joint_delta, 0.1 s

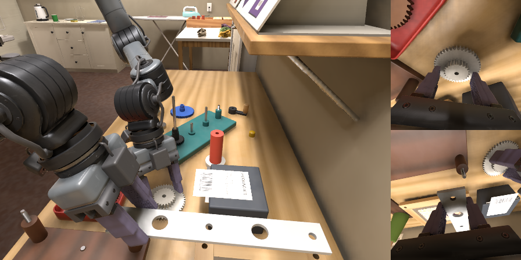R joints -34 3 -2 134 -1 -76 5, 326 -240 134, 42 0 -91, 0 100 0, 42. L joints 17 9 -65 92 -35 -67 54, 322 -104 32, 23 -25 -94, 74 67 0, 61. Torso joints 786. Base. Camera 422 -420 409, -8 84 -54, 100 9 0

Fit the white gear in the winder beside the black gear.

R498500501501500504500490 L503501493494509507497460 B500500500
